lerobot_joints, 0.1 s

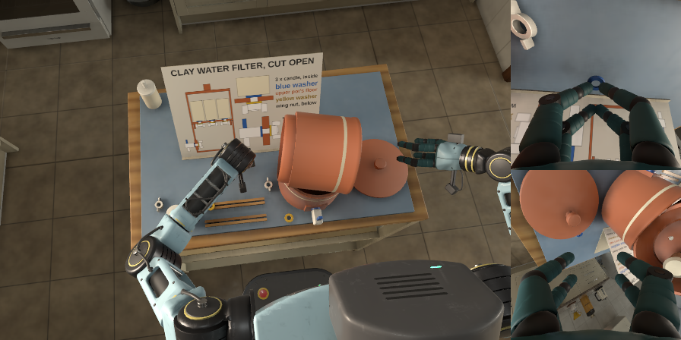R joints -20 46 22 124 82 -70 -85, 433 -283 1027, 48 56 -67, -24 82 52, 58, tips 19 -37 131, 19 37 131, -19 37 132, -19 -37 131. L joints 32 33 -51 98 31 -84 -39, 509 166 879, 31 3 -95, -8 100 0, 7, tips 18 11 130, 19 -12 130, -19 -6 130, -19 6 130. Torso joints 790. Base. Camera 116 150 1941, 32 -3 -95, -11 -99 0
{"right_j1.pos": -20.4, "right_j2.pos": 46.2, "right_j3.pos": 22.4, "right_j4.pos": 123.7, "right_j5.pos": 82.3, "right_j6.pos": -69.7, "right_j7.pos": -85.0, "right_grip.pos": 52, "right_thumb_x.pos": 18.8, "right_thumb_y.pos": -37.0, "right_thumb_z.pos": 131.0, "right_index_x.pos": 18.6, "right_index_y.pos": 37.0, "right_index_z.pos": 131.1, "right_middle_x.pos": -18.6, "right_middle_y.pos": 37.3, "right_middle_z.pos": 131.5, "right_ring_x.pos": -18.6, "right_ring_y.pos": -36.9, "right_ring_z.pos": 131.1, "left_j1.pos": 32.3, "left_j2.pos": 32.9, "left_j3.pos": -50.5, "left_j4.pos": 98.2, "left_j5.pos": 30.8, "left_j6.pos": -83.6, "left_j7.pos": -38.8, "left_grip.pos": 6, "left_thumb_x.pos": 18.3, "left_thumb_y.pos": 11.3, "left_thumb_z.pos": 130.1, "left_index_x.pos": 18.6, "left_index_y.pos": -11.7, "left_index_z.pos": 130.0, "left_middle_x.pos": -18.6, "left_middle_y.pos": -6.3, "left_middle_z.pos": 130.3, "left_ring_x.pos": -18.6, "left_ring_y.pos": 5.7, "left_ring_z.pos": 130.2, "t1.pos": 789.9, "forward.pos": 0.0, "left.pos": 0.0, "turn_left.pos": 0.0}

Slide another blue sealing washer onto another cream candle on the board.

{"right_j1.pos": -20.4, "right_j2.pos": 46.2, "right_j3.pos": 22.3, "right_j4.pos": 123.7, "right_j5.pos": 82.3, "right_j6.pos": -69.7, "right_j7.pos": -85.0, "right_grip.pos": 52, "right_thumb_x.pos": 18.8, "right_thumb_y.pos": -37.7, "right_thumb_z.pos": 131.3, "right_index_x.pos": 18.6, "right_index_y.pos": 37.7, "right_index_z.pos": 131.1, "right_middle_x.pos": -18.6, "right_middle_y.pos": 37.3, "right_middle_z.pos": 131.6, "right_ring_x.pos": -18.6, "right_ring_y.pos": -36.8, "right_ring_z.pos": 131.4, "left_j1.pos": 32.0, "left_j2.pos": 33.4, "left_j3.pos": -50.1, "left_j4.pos": 99.0, "left_j5.pos": 31.1, "left_j6.pos": -84.0, "left_j7.pos": -38.2, "left_grip.pos": 0, "left_thumb_x.pos": 18.3, "left_thumb_y.pos": 7.9, "left_thumb_z.pos": 128.9, "left_index_x.pos": 18.6, "left_index_y.pos": -6.0, "left_index_z.pos": 128.0, "left_middle_x.pos": -18.6, "left_middle_y.pos": 1.1, "left_middle_z.pos": 127.2, "left_ring_x.pos": -18.6, "left_ring_y.pos": -1.0, "left_ring_z.pos": 127.1, "t1.pos": 789.9, "forward.pos": 0.0, "left.pos": 0.0, "turn_left.pos": 0.0}
